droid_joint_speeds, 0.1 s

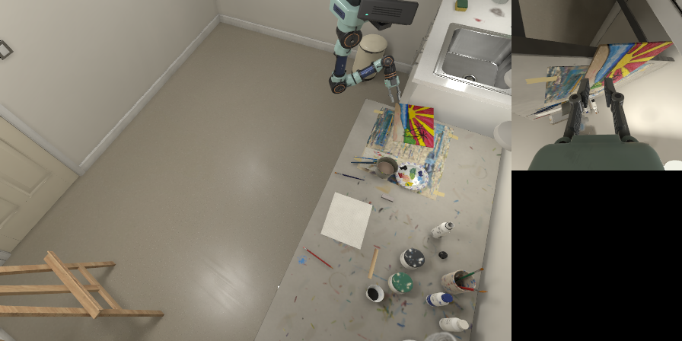R joints -74 -5 127 -44 -100 81, 246 274 62, 72 2 -69, 27 91 31, 25. Torso joints 150. Base. Camera 1096 -912 1451, -47 13 -87, 38 92 -7

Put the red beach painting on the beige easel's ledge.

[-0.30, 0.27, -0.61, -0.60, -0.21, -0.68, 0.74, 0.000, 0.000, 0.000, 0.00]
